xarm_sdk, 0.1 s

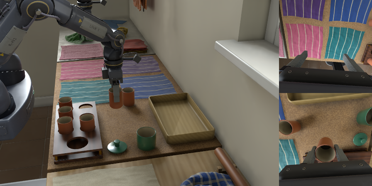R 509 -146 122, 0 0 -100, 0 -100 0, 54. L 435 286 243, 0 0 -100, 0 -100 0, 110. Base. Camera 399 -1222 676, 17 88 -45, 98 -19 -1
right.set_servo_cartesian([508.9, -146.3, 121.8, 179.8, 0.0, 0.0])
right.set_gripper_position(415)
left.set_servo_cartesian([435.0, 286.3, 243.5, 180.0, 0.1, 0.0])
left.set_gripper_position(850)
base.move(0.0, 0.0, 0.0)

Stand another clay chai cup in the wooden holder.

right.set_servo_cartesian([480.5, -146.9, 122.2, 179.8, 0.2, 0.0])
right.set_gripper_position(394)
left.set_servo_cartesian([435.1, 286.4, 243.4, 179.9, 0.1, 0.0])
base.move(-0.2, 0.0, 0.0)
